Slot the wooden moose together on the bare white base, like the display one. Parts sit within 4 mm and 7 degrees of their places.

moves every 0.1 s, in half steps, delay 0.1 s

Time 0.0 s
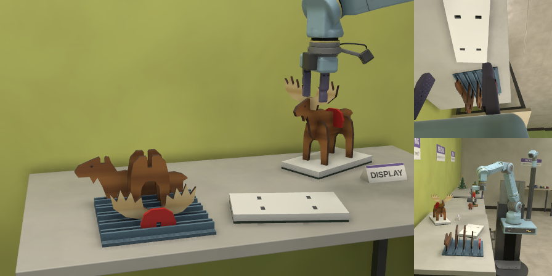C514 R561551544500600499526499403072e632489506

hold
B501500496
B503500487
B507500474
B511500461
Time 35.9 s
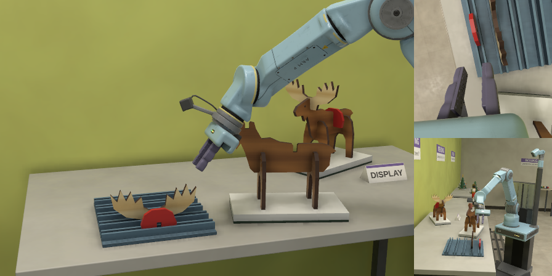C514 R491584529442581486477500597022e584501502

R453574482
R467568487500498498500
R479554492500498498500
R490528495
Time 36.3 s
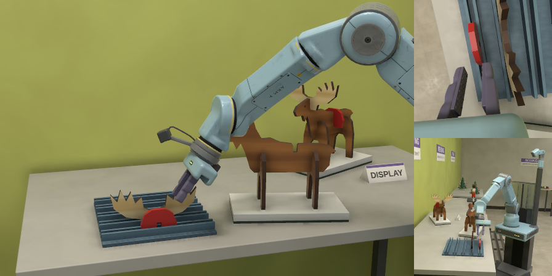C514 R481600525444582485474500597022e570514503

hold
hold
R500500500
R498504500
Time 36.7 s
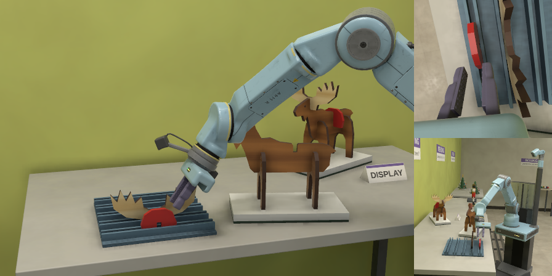C514 R481602525444582485474500597022e570514503

R492518495498500500500
R489536493
R485544491498500500500
R487534491
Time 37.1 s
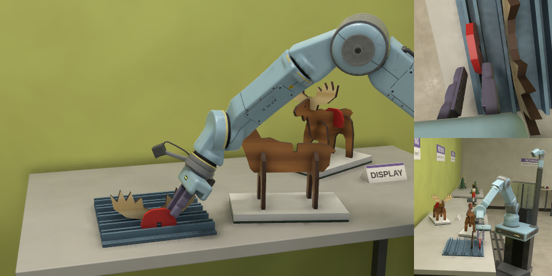C514 R479607524445582485474501597022e568517504

R492520495
hold
R500500500
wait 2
R500500500500500500478
hold
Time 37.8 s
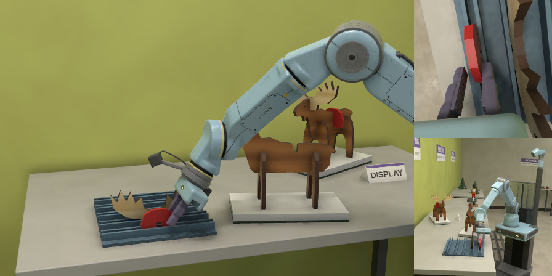C514 R477610523444582484474501597022e565520504

hold
hold
hold
hold
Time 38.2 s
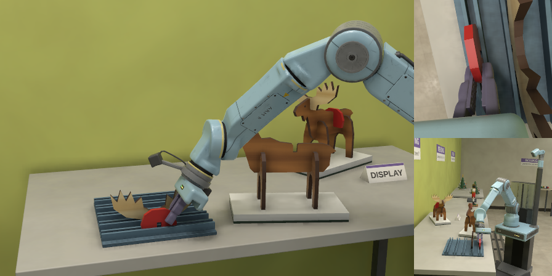C514 R477610523444582484474501597008e565520504

R500496500
R500480500
R502458500
R508438503500496500500
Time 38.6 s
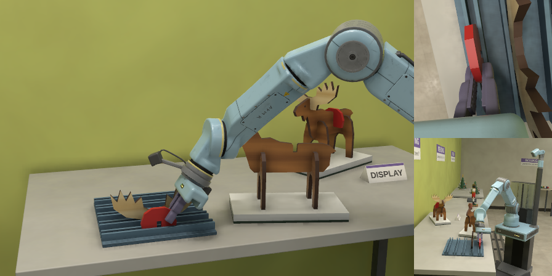C514 R477608523444582484474501597008e567518503

R512424505500492500500
R519414512500490500500
R527404514500486500500
R533402519500482500500
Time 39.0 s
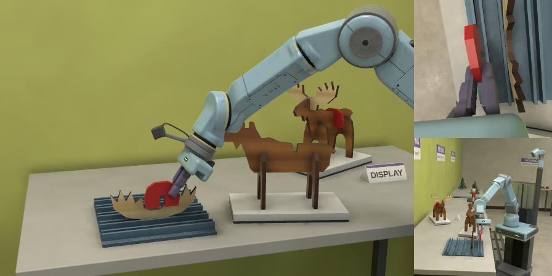C514 R481590525445581481468501595008e574510503

R535406519500480498500
R542410523500476500500
R554418526500470500500
R562436533500466500500
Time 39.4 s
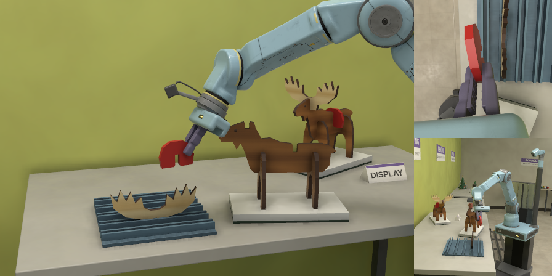C514 R488572528448582474455500589008e581504505

R565452535500464500500
R565466535500464500500
R566474533500464500500
R567476535498462500500
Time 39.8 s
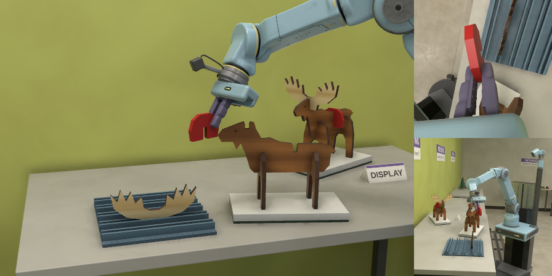C514 R501561535456582462434500575008e590499512

R567476535498462500500
R565476535500464498500
R565476535500464498500
R567476537500462500500
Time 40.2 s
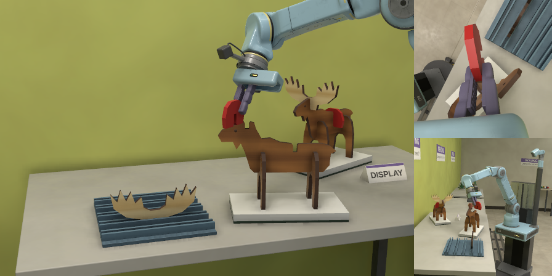C514 R518554544470582451414500552008e597498521

R565478535498462500500
R567482535498462500500
R565492537500464500500
R563514535500466500500
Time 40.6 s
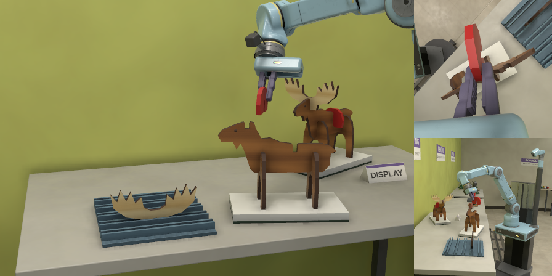C514 R531550551483581444404500530008e600498526

R560536533498468500500
R550558528498472500500
R540568523500476500500
R529564516500482500500
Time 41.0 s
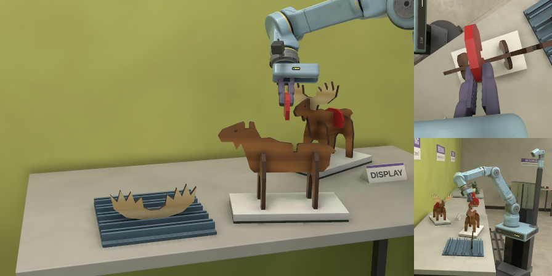C514 R543557558496581441400500507008e603500532

R519550512500490498500
R510526505
R504510502502498500500
hold
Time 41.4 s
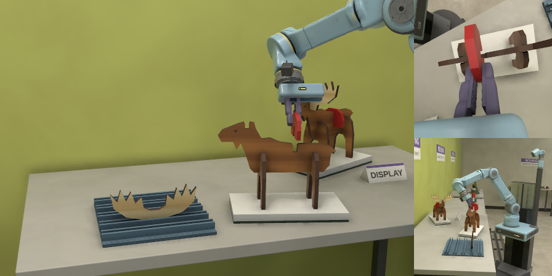C514 R548567560502581441400500498008e602502535

R500498500500500500500
hold
hold
R498512500500502500500
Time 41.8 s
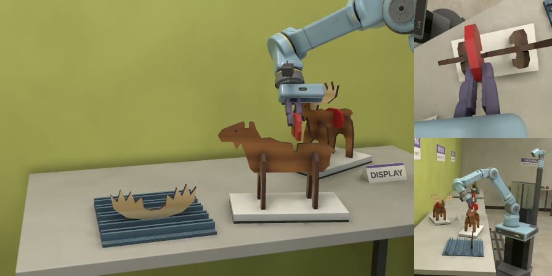C514 R548567560502581442400500497008e602502535

R496524502500502502500
R496528502
R500528500
R500528500
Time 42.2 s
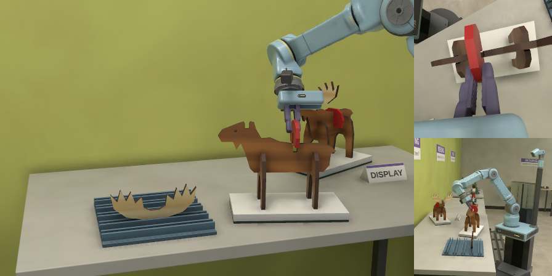C514 R548572560500581441400499498008e601503536

R500528500
R498530500
R500530498
R500526500
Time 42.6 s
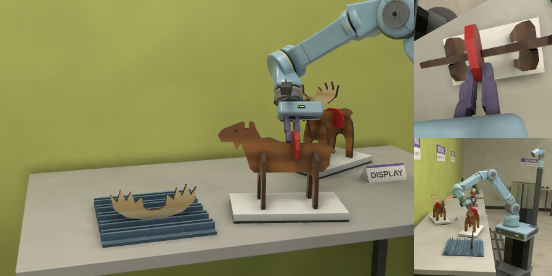C514 R547578560500581441400499498008e600505537

R500522500
R500516500
hold
hold
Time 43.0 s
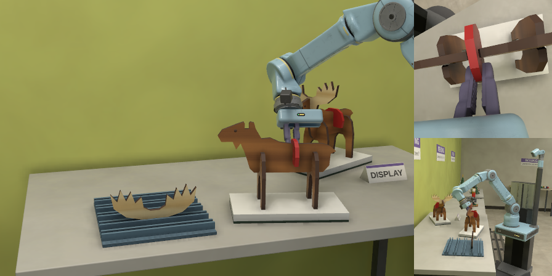C514 R548582560500581441400499498008e599506538

hold
R498502500500500500514
hold
hold
hold
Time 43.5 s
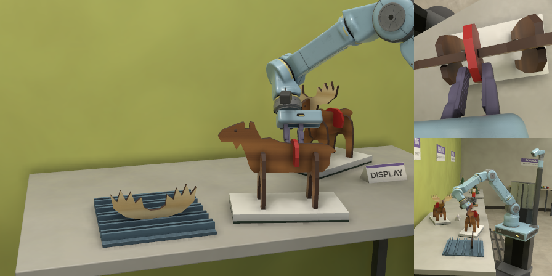C514 R547583560500581441400499498022e599506538

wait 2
R498498502
R496492504
R495474512
R493454515500502500500
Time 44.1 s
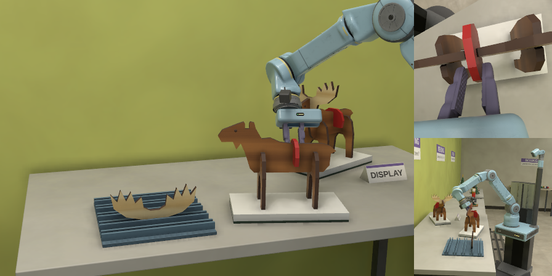C514 R547581561500581441400499498022e599506538

R481432511500508500500
R468414499498514500500
R457406489498518500500
R445410480498522500500
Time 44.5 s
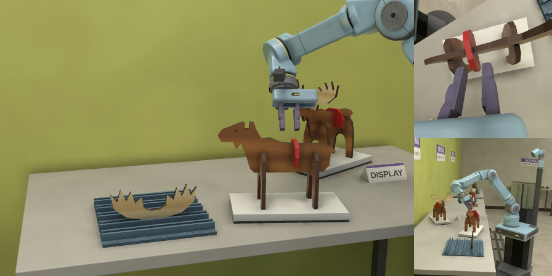C514 R542565562496581441400499506022e599504536

R432432473496530500500
R422456470494536502500
R418490470494536502500
R416512467496536502500
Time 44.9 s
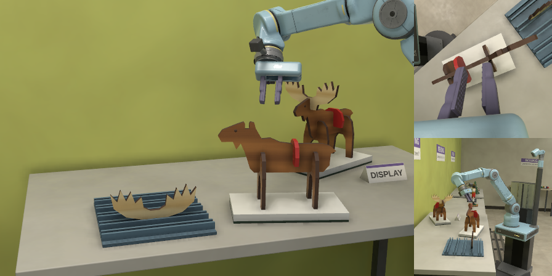C514 R529553557485579441403500525022e596504533

R414528467496538502500
R418532468496538504500
R416534469496538504500
R416534469498538504500
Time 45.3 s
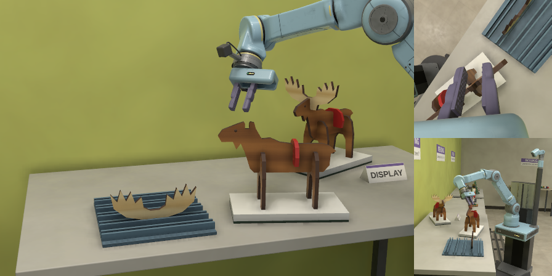C514 R511557551469577445413500550022e589506527

R416534469498538504500
R416532469496538504500
R416534471496538504500
R416536469498538504500
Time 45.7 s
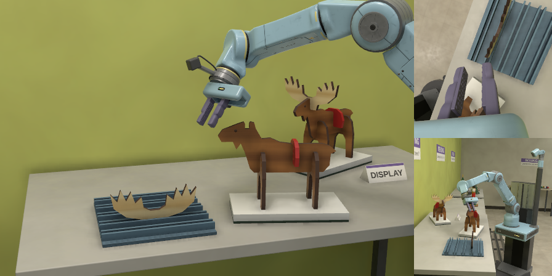C514 R491565543451575455433501574022e579510519

R418540470498538504500
R420546474498536504500
R426560476500534504500
R434570477500532504500
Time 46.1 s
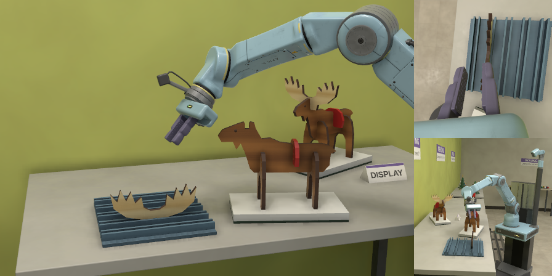C514 R476572538441573466452502588022e573514514

R447576482500526504500
R455580484500520504500
R469570490500516502500
R480554494500510502500
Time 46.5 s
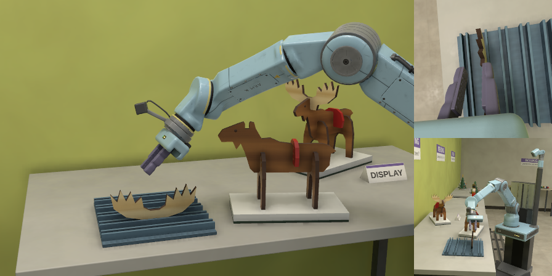C514 R463588534433571478469501595022e565523509

R490530497500506502500
R498512502
hold
R500500500
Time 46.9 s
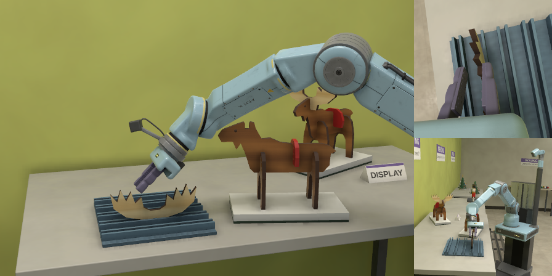C514 R461595533432570481474501597022e562526508

R498504500
R490516495
R481534492502500500500
R473546488
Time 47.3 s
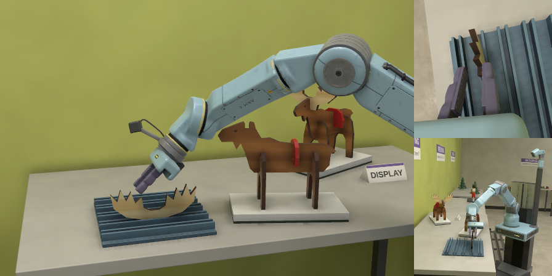C514 R459597532432570481474501597022e560529508

R473548488
R477540490
R485528493
R492514495
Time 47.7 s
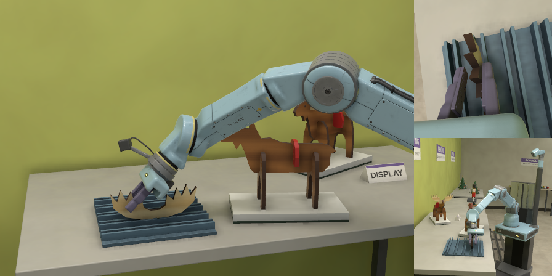C514 R454606530432571482475500597022e556536508

R498504498
hold
hold
R500500500500500500478
